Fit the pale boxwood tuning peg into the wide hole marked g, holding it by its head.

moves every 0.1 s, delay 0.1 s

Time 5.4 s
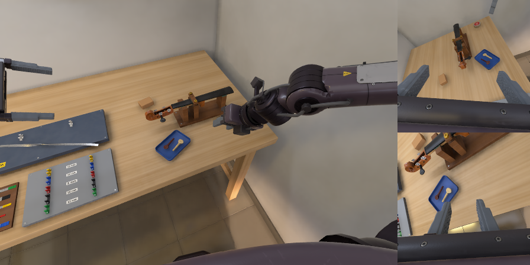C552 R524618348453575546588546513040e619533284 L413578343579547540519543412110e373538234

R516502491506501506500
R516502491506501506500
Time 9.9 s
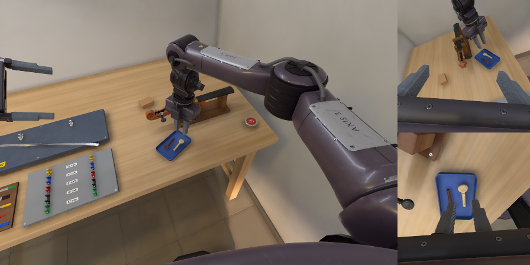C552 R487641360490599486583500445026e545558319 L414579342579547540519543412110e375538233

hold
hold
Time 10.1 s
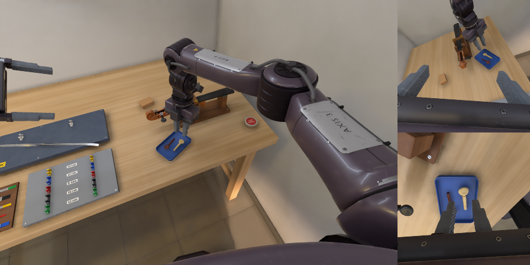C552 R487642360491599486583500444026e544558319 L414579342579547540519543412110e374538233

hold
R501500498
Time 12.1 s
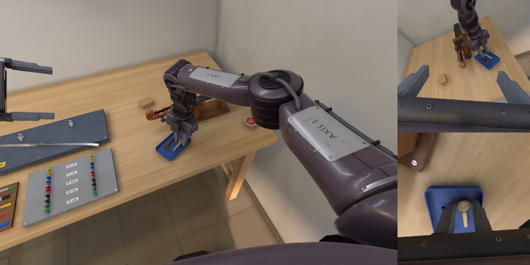C552 R486656359490598485583500444026e541562318 L414578343579547540519543412110e374538233

R502500498500500500474
hold
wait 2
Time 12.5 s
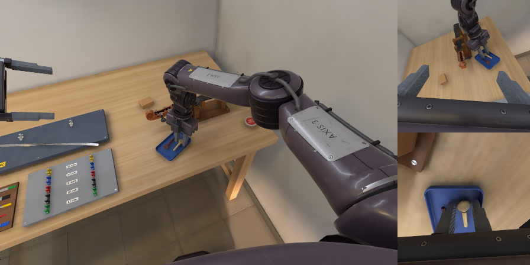C552 R486656359490598485583500444026e541562318 L414578343579547540519543412110e374538233

hold
hold
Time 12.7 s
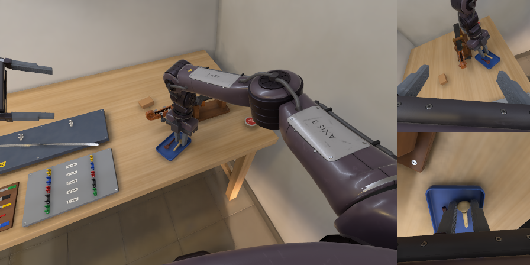C552 R486656359490598485583500444021e541562318 L414578343579547540519543412110e374538233

hold
hold
R502493498
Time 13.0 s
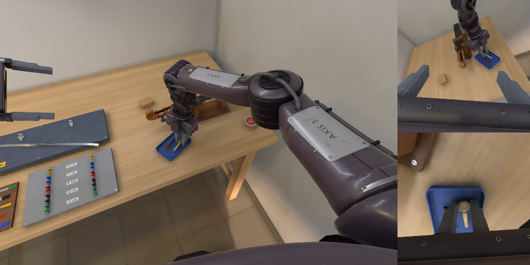C552 R486656359490598485583500444021e541562318 L414578343579547540519543412110e374538233

R501484498501501500500
R500471500502505501500e511481505
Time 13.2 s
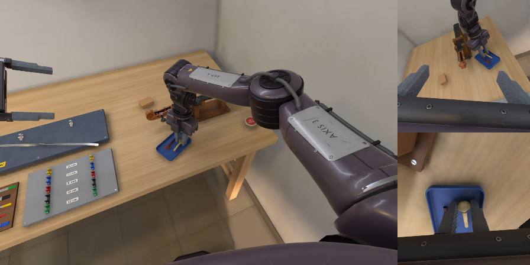C552 R486654359490598485583500444021e543561318 L414579343579547540519543412110e374538233

R500463500503510502500e519474507
R500467500505519503500e527479506
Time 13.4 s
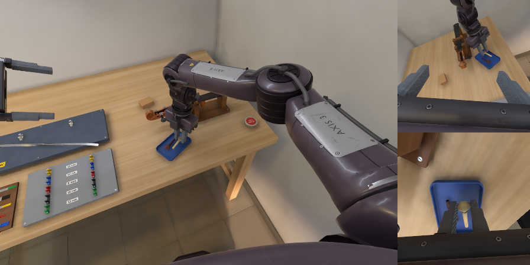C552 R486647359489599488580502440021e548555320 L414579342579547540519543412110e374538233

R499475501505528504500
R498482502502532505500
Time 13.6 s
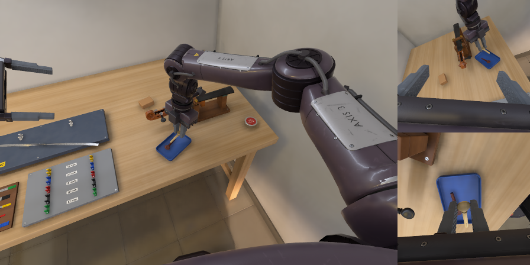C552 R485640360485599495568507427021e556552320 L414578343579547540519543412110e374538233

R498487502499532506500
R498490501496532506500
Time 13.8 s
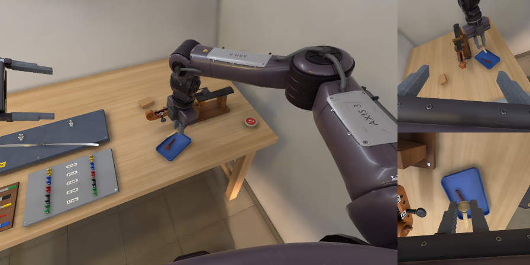C552 R484637361480598500548510413021e560554321 L414578343579547540519543412110e374538233

R498492500494531506500
R498494499492526507500
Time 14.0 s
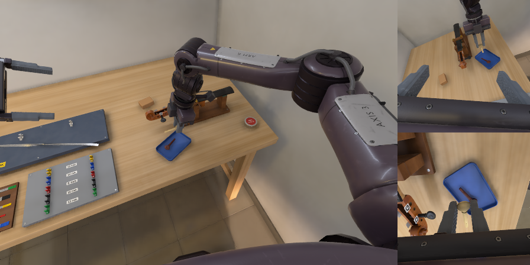C552 R484635361476597502525508403021e563556320 L414579343579547540519543412110e374538233

R498497499492521507500
R499499499494514505500
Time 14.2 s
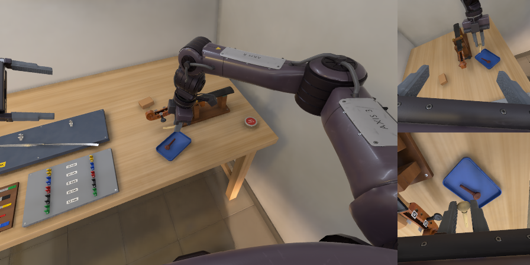C552 R483634361471596501506503400021e565558320 L414579343579547540519543412110e374538233

R500500500496508503500
R500499499498504501500
